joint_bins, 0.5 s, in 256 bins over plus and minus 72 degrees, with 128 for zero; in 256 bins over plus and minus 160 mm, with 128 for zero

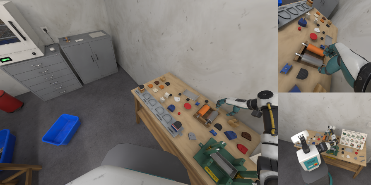R joints 28 47 74 72 -83 -51, 496 -485 127, -1 1 -100, 75 66 0, 53, tips 15 12 125, 21 81 126, 4 80 125, -12 81 122, -27 82 109. Torso joints 388. Base. Camera 76 9 687, 64 13 -76, 19 -98 -1

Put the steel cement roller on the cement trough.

131 123 120 126 126 115 134 128 129 128 128 127 128 128 128 128 128 128 128 128 128 128 128 128 128 128
